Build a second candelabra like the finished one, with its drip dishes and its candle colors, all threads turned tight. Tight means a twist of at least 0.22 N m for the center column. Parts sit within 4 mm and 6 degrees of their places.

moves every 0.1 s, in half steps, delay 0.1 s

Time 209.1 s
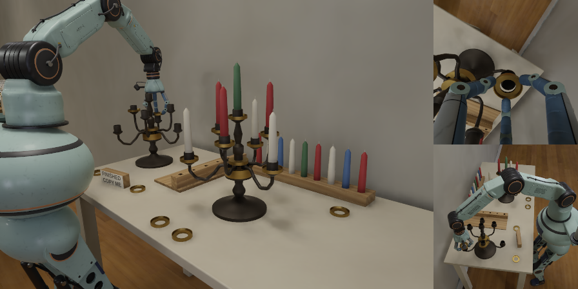C516 R429563630502600499572500569047t500472646i530518646m473516646e403459559

R500508500
R500510500
R500510500
R499510498
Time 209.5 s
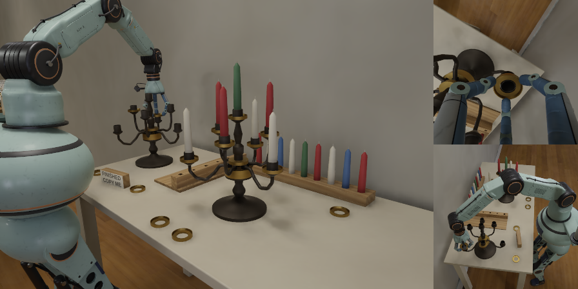C516 R429565630502600499572500569047t500472646i530518646m473516646e403460560

R500512497
R500512497
R500512497
R500510497
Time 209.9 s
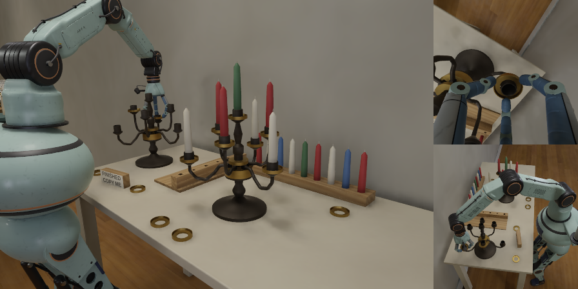C516 R429568630502600499572500569047t500472646i530518646m473516646e403461560

R500496500
hold
hold
hold
